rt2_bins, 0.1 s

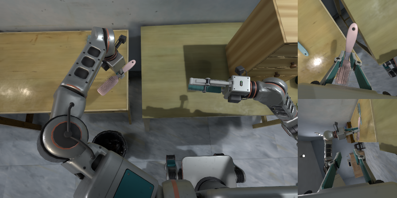R 519 169 1030, 18 97 -14, -2 -14 -99, 45. L 641 475 880, 0 -5 -100, -72 -70 4, 21. Camera 294 346 1649, 27 -1 -96, -3 -100 0

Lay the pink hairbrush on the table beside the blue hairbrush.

0 128 128 128 128 128 128 176 133 136 117 130 129 146 255
